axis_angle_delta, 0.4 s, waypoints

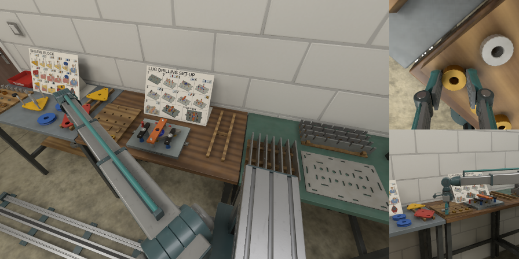R 795 -417 38, 0 0 -100, -60 -80 0, 31. Base. Camera -21 93 786, 20 -67 -72, -96 -29 0

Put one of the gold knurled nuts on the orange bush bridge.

position: -13.5 -5.1 5.2; rotation: 0.00 0.01 1.00 15.3; gripper: 2.1
